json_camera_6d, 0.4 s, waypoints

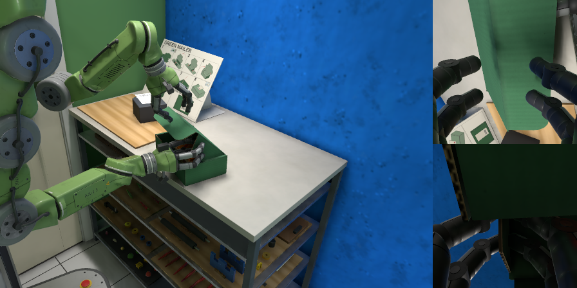R -51 16 1028, 88 -24 41, -47 -51 72, 0, tips 19 -8 145, 18 5 145, -18 8 146, -18 -5 146. L -123 -103 1030, 29 69 66, -86 49 -13, 45, tips 19 30 147, 18 -30 146, -18 -30 146, -18 30 147. Base. Camera 1459, 6 -87 -49
{"right": {"position": [-0.051, 0.016, 1.028], "rotation": [-0.038, 0.826, 0.562, -0.475, -0.510, 0.718], "gripper": 0.000, "thumb": [0.019, -0.008, 0.145], "index": [0.018, 0.005, 0.145], "middle": [-0.018, 0.008, 0.146], "ring": [-0.018, -0.005, 0.146]}, "left": {"position": [-0.123, -0.103, 1.030], "rotation": [0.415, 0.532, -0.738, -0.863, 0.487, -0.134], "gripper": 0.045, "thumb": [0.019, 0.030, 0.147], "index": [0.018, -0.030, 0.146], "middle": [-0.018, -0.030, 0.146], "ring": [-0.018, 0.030, 0.147]}, "base": [0.000, 0.000, 0.000]}

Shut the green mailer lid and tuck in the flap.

{"right": {"position": [-0.051, 0.016, 1.028], "rotation": [-0.034, 0.825, 0.565, -0.475, -0.510, 0.717], "gripper": 0.000, "thumb": [0.019, 0.013, 0.133], "index": [0.018, -0.027, 0.122], "middle": [-0.018, -0.023, 0.126], "ring": [-0.018, 0.028, 0.123]}, "left": {"position": [-0.106, -0.088, 1.029], "rotation": [0.534, 0.446, -0.718, -0.826, 0.459, -0.329], "gripper": 0.044, "thumb": [0.019, 0.030, 0.146], "index": [0.018, -0.030, 0.146], "middle": [-0.018, -0.030, 0.146], "ring": [-0.018, 0.031, 0.146]}, "base": [0.000, 0.000, 0.000]}
